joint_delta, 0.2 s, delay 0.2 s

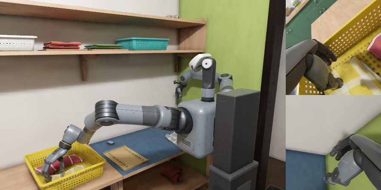R joints 99 77 -97 62 -88 60 -148, 701 -419 275, 0 0 -100, 91 -42 0, 45, tips 17 16 124, 26 78 124, 6 78 125, -15 78 121. L joints 81 102 -117 97 65 -66 119, 444 672 69, -1 0 -100, 12 -99 0, 45, tips 17 -16 124, 26 -77 124, 6 -77 125, -15 -77 121. Torso joints 606. Base. Camera -602 804 663, 82 -53 -20, -55 -84 -2

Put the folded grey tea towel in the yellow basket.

Rt500500500i501501500m500500500r500500500 L514519516512505473480501t500501500i500500500m500499500r500499500 B500500500
